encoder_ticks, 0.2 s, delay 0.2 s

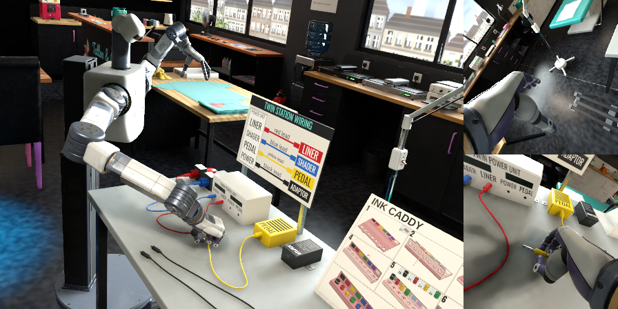R joints 59 86 -77 73 132 -53 -48, 480 -555 1, -9 23 -97, 93 36 0, 2, tips 18 34 106, 19 58 108, 6 44 67, -9 40 59, -21 39 54. L joints 96 98 -40 135 107 -101 41, 300 359 322, 0 0 -100, -100 0 0, 96, tips 15 12 123, 21 -106 124, 4 -106 125, -13 -107 122, -28 -104 102. Torso joints 682. Base. Camera 536 -1699 726, -1 94 -35, 99 5 11
2721,3022,1173,2883,3547,1446,1505,2,18,34,106,19,58,108,6,44,67,-9,40,59,-21,39,54,3145,3160,1593,3583,3264,900,2509,96,15,12,123,21,-106,124,4,-106,125,-13,-107,122,-28,-104,102,682,0,0,2048

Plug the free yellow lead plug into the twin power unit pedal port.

2727,3088,1183,3024,3422,1564,1776,0,18,37,105,19,54,106,6,45,63,-10,42,57,-21,40,52,3145,3160,1593,3583,3264,900,2510,96,15,12,123,21,-106,124,4,-106,125,-13,-107,122,-28,-104,102,682,0,0,2048
